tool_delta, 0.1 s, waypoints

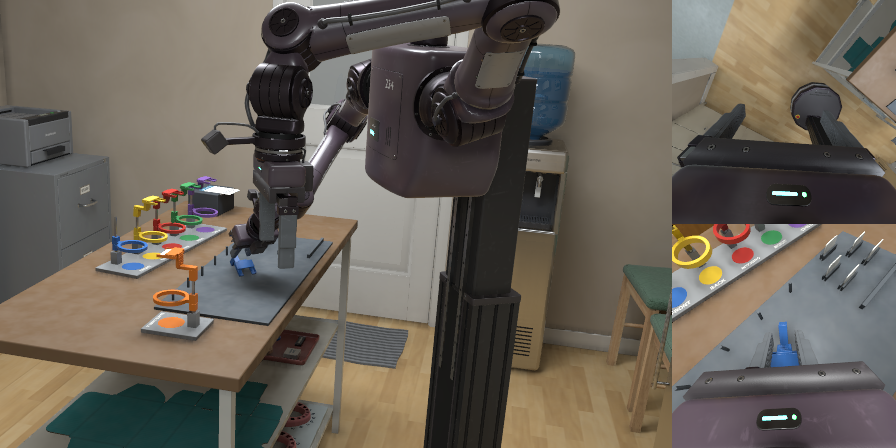R -211 603 1767, -40 69 60, 83 0 55, 31. L -66 309 944, 0 100 0, -29 0 96, 110. Base. Camera 661, 1 28 96, 100 -5 0

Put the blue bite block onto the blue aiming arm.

R500499521500500500500 L501500500500500500500 B500500500
